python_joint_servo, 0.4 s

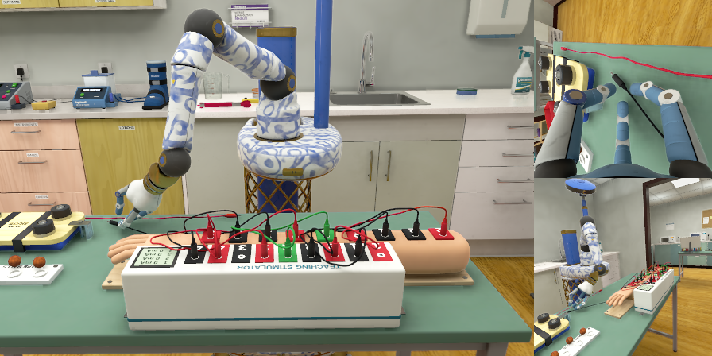R joints 37 56 4 103 -83 49 -28, 357 -416 832, -29 -66 -69, 28 64 -72, 25, tips 0 -20 147, 18 10 146, -18 10 147. Torso joints 580. Base. Camera 1356 -24 1297, -94 -1 -34, -1 100 -2
arm.servo_j([0.651, 0.984, 0.070, 1.802, -1.440, 0.852, -0.493])
arm.gripper.move(0.025)
arm.move_thumb(0.000, -0.020, 0.147)
arm.move_index(0.018, 0.010, 0.146)
arm.move_middle(-0.018, 0.010, 0.147)
torso.move(0.580)
base.move(0.000, 0.000, 0.000)

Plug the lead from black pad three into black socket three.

arm.servo_j([0.686, 1.015, 0.060, 1.753, -1.444, 0.838, -0.522])
arm.move_index(0.018, 0.010, 0.147)
